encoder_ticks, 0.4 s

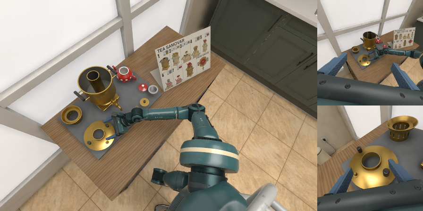R joints -8 47 -6 103 -114 32 -25, 492 -321 83, 76 37 -54, 44 -90 -1, 88. L joints 89 41 -38 117 -76 75 5, 378 44 572, 29 -83 -48, -96 -26 -12, 110. Torso joints 405. Base. Camera 240 -121 971, -1 -41 -91, -98 -16 8
1959,2579,1982,3217,751,2410,1763,88,3063,2512,1618,3377,1179,2901,2099,110,405,0,0,2048

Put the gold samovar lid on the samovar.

2007,2546,1949,3174,729,2412,1758,88,3062,2512,1618,3376,1179,2901,2099,110,405,0,0,2048
